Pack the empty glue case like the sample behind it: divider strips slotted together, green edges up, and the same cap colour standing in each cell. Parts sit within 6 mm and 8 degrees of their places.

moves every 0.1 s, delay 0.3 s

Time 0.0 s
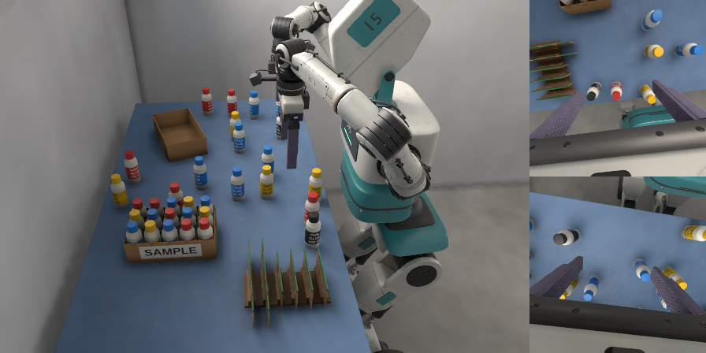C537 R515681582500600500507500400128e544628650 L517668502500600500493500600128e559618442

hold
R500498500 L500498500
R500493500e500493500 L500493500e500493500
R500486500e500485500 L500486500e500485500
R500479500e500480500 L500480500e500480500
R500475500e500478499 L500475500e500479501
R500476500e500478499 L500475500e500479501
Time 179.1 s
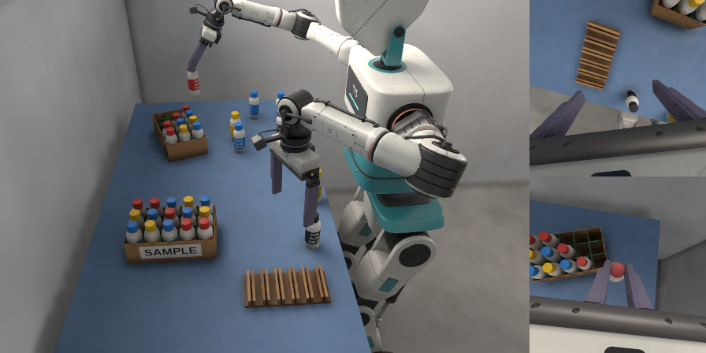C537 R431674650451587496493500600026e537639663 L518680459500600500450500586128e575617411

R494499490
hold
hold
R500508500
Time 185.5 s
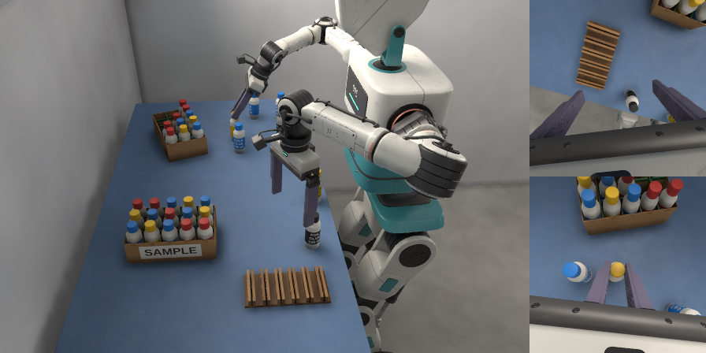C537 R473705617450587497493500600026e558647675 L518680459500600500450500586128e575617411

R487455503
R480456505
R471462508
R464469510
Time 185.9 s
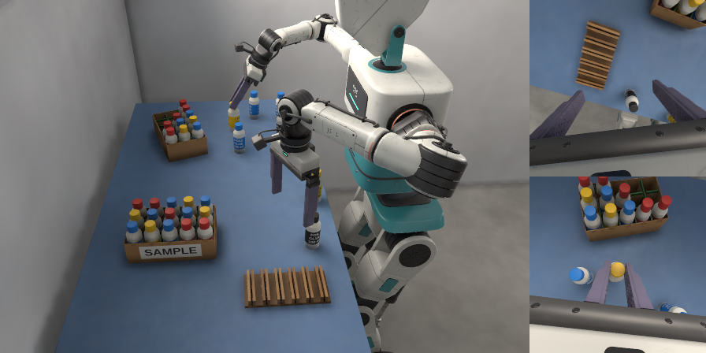C537 R472692617450587496493500600026e556644674 L518680459500600500450500586128e575617411

R458477512
R454485513
R452493513e475493483
R451498514
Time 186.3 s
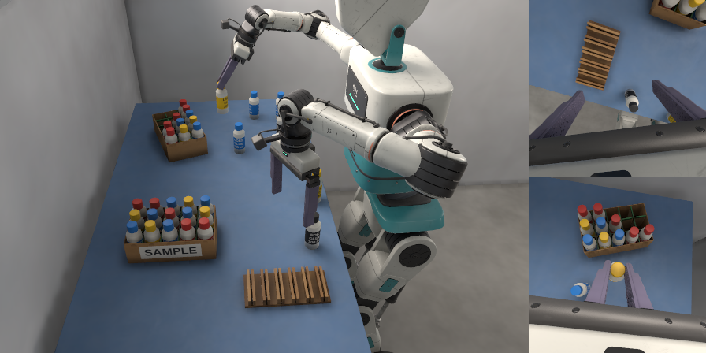C537 R460676620451587496493501600026e547641670 L518680459500600500450500586128e575617411

R451499515
R451500514
R453500513
R457501512
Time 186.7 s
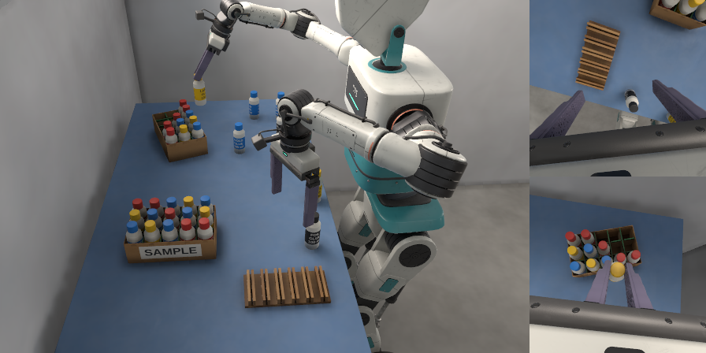C537 R439672626451587496493501600026e535638662 L518680459500600500450500586128e575617411

R467501510
R477500507
R488499504
hold
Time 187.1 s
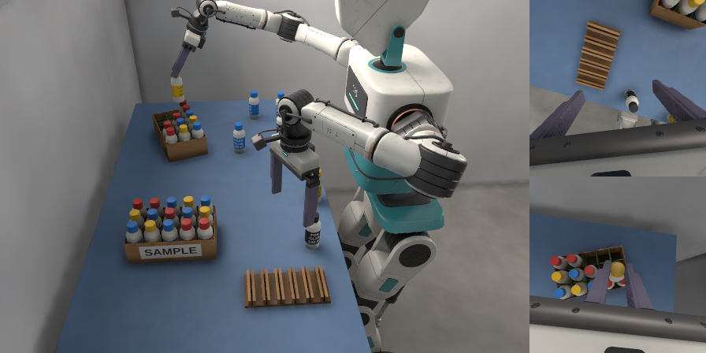C537 R419672632451587496493501600026e522636648 L518680459500600500450500586128e575617411

hold
hold
R500508501
R500517500
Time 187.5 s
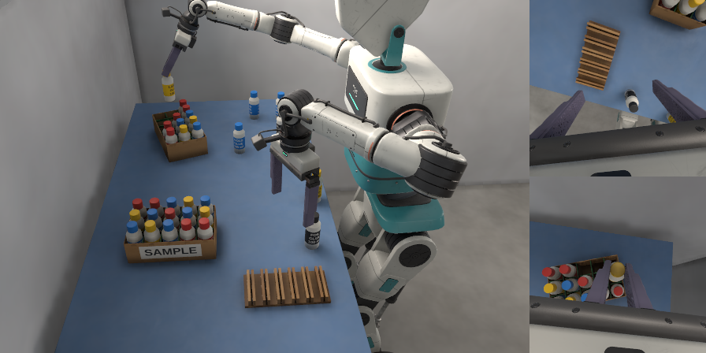C537 R413672633450587496493500600026e518635642 L518680459500600500450500586128e575617411

R500525501
R500528501
R501525500
R501519499
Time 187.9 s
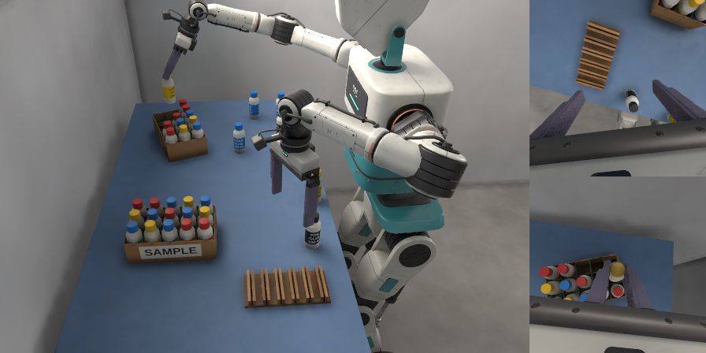C537 R413676633450587497493500600026e518637644 L518680459500600500450500586128e575617411

R501514500
R501514500
R500518500
R500524500
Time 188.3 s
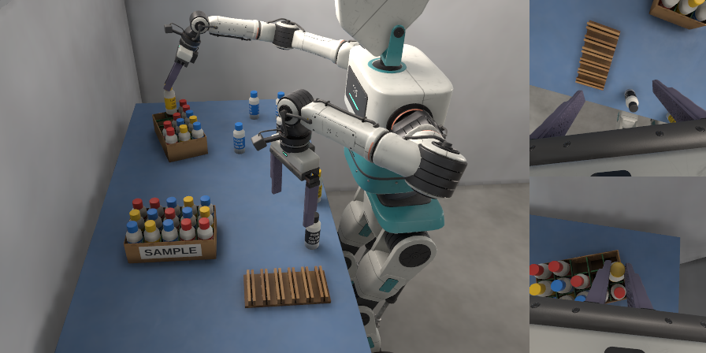C537 R413686634450587497493500600026e520642646 L518680459500600500450500586128e575617411

R500527500
R500526500
R500519500
R500512500500500500510
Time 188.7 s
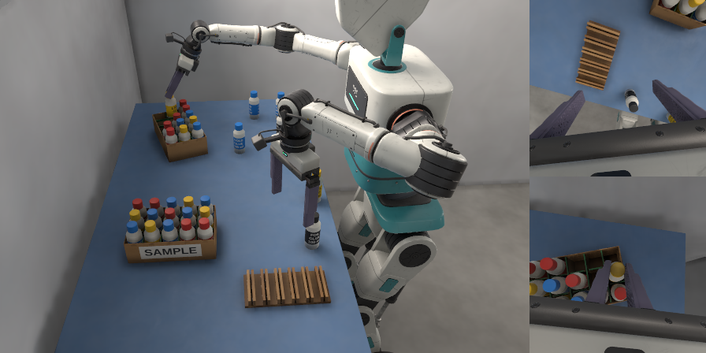C537 R413695634450587497493500600026e520646647 L518680459500600500450500586128e575617411

R501506500500500500507
hold
hold
hold
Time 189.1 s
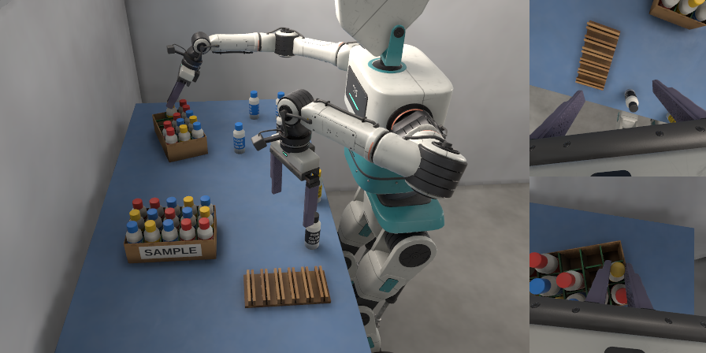C537 R413704634450587497493500600026e521649648 L518680459500600500450500586128e575617411

hold
hold
hold
R500491500
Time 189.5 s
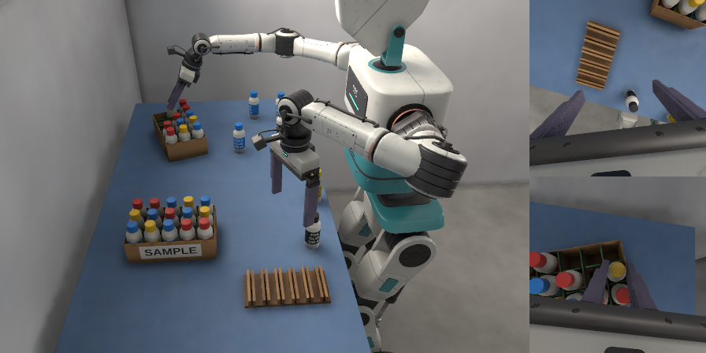C537 R413704634450587496493500600033e521650648 L518680459500600500450500586128e575617411

R502481499500499500500
R515477491500494500500
R530480482500489500513
R540487476500486500500
R546496472500484499500e528499527
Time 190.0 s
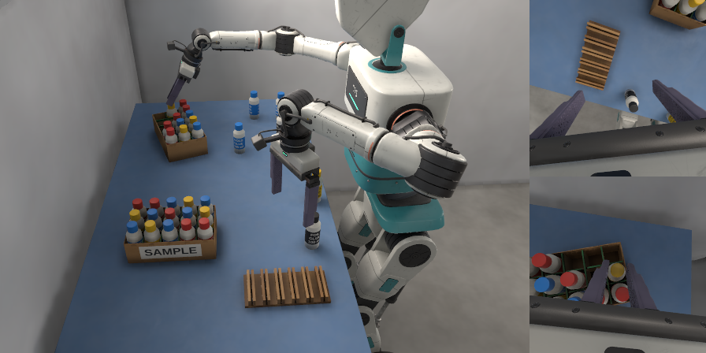C537 R414699633450586496491500600033e521648648 L518680459500600500450500586128e575617411

R549501471500483499500e529499525
R549501471499483499500e528499522
R550501471499482499500
R550501470500482499500
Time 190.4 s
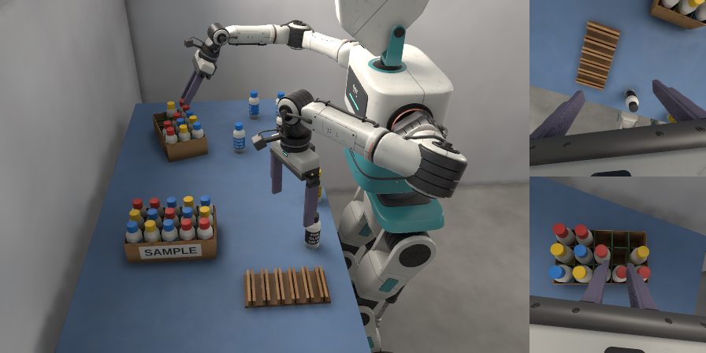C537 R432694622452586486470499595038e532647659 L518680459500600500450500586128e575617411

R550501470500483499500
R549501471499483498500
R548501472499483498500
R545501474500484499500
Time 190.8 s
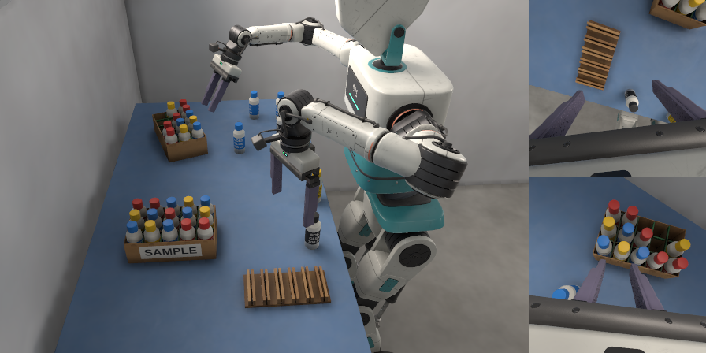C537 R454694610456586474447499585046e543647668 L518680459500600500450500586128e575617411

R535501480500487499500
R524501486500491499500
R513501492
hold
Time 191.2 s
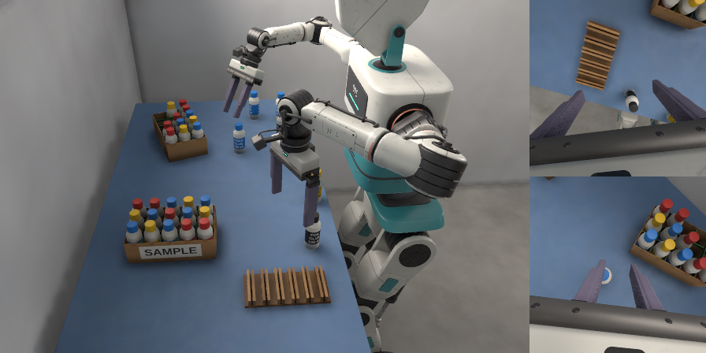C537 R473694598464586465429499570046e552647672 L518680459500600500450500586128e575617411

hold
hold
R500506501
R500512501
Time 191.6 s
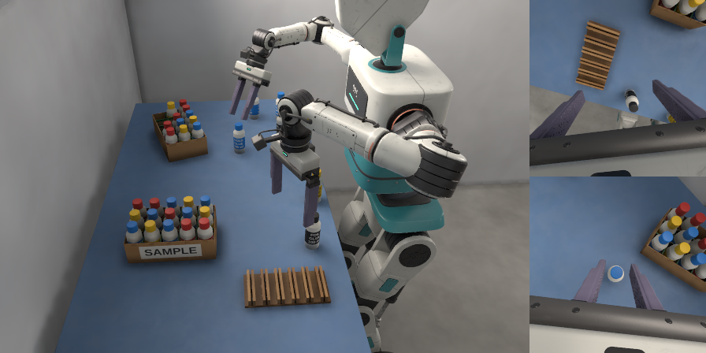C537 R478694595467587463425499566046e553647673 L518680459500600500450500586128e575617411

R499517501
R499519500
R500518500
R500514500
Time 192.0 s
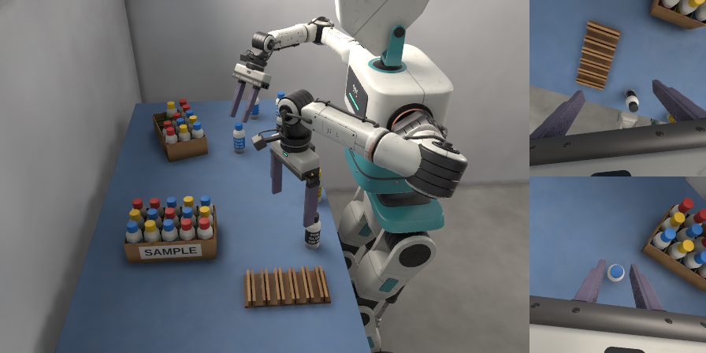C537 R478698596467587463425500566046e554647673 L518680459500600500450500586128e575617411

R500507500499499500500
hold
R500500500500500500500
R500500500500500500460
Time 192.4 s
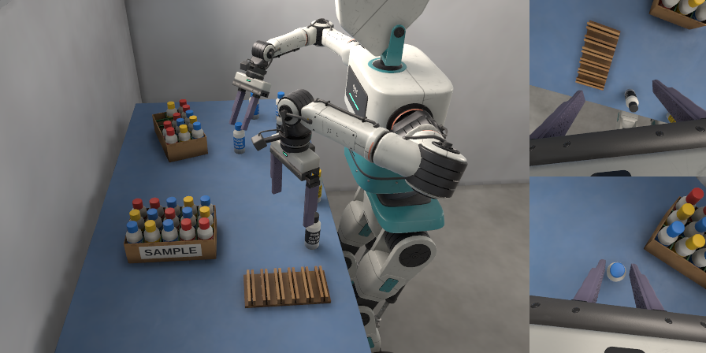C537 R478705596467587462425500566046e554649673 L518680459500600500450500586128e575617411

R500500500500500500460
R500500500500500500460
hold
R500500500500500500469
hold
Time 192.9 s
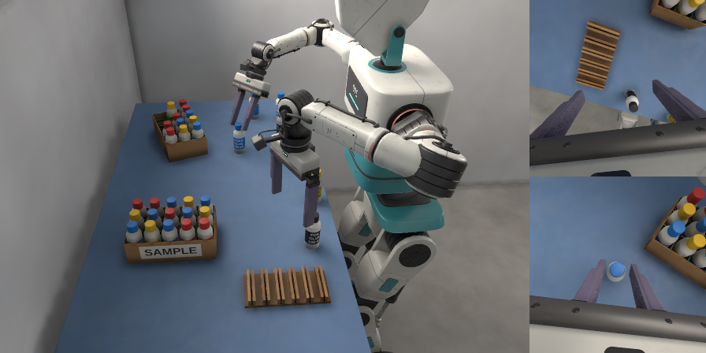C537 R478705596467587462424500565046e554649673 L518680459500600500450500586128e575617411

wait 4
R500491500
R499481500
R496469501500501500500
R493459503500502500500
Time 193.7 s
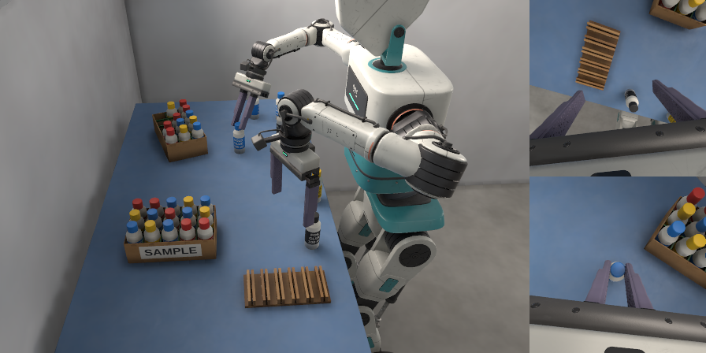C537 R478705596467587462424500565026e554649673 L518680459500600500450500586128e575617411

R487455506500503500500e489488495 Le500500500
R479456509500505500500
R470461512500508500500
R463469515500509501500
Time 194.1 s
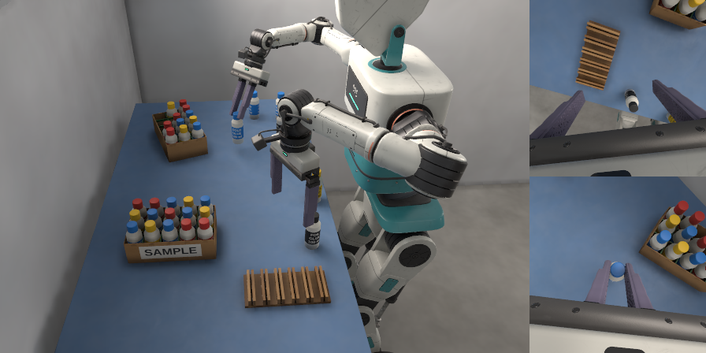C537 R476692597467587462425500567026e553647673 L518680459500600500450500586128e575617411

R458479519500510501500
R454487521500512501500
R452493521501513501500
R452498521501512501500
